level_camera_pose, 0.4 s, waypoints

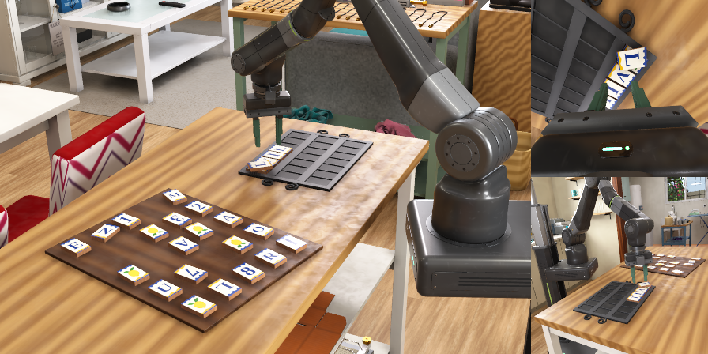R -12 766 1808, 0 100 0, -98 0 -18, 42. Camera 834, -1 43 90, 100 2 0
R497692702500600500402500482042

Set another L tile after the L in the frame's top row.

R497692702500600500402500482064
